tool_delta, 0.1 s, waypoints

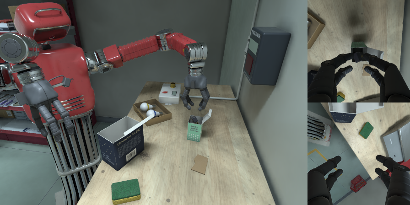R -284 333 441, 23 95 -19, 73 -30 -61, 84, tips 18 -50 147, 18 50 147, -18 50 147, -18 -51 146. L 176 430 742, 8 100 -3, 91 -8 -40, 21, tips 19 18 146, 18 -19 146, -18 -23 146, -18 23 146. Camera 606, -1 48 88, 100 2 0

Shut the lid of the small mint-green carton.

R499501500500500500501t500500500i500500500m500500500r500501501 L497508486499501500524t500514501i500486501m500489500r500511500
